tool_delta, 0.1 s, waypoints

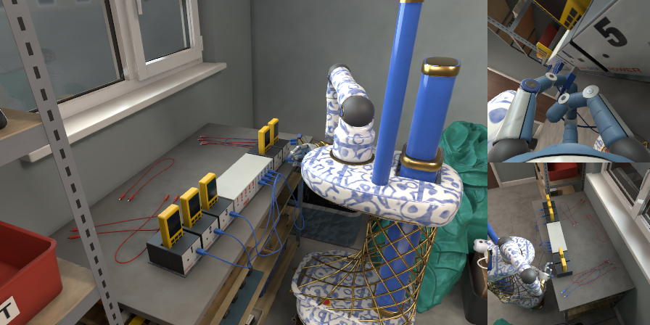R 180 696 1330, -84 2 -54, -3 99 10, 13, tips 0 -13 144, -18 -10 95, -3 8 145. Base. Camera 1501, -2 47 88, 100 4 0

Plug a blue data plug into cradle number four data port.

R503502502500500500487t500512493i500500500m509479489 B501499500
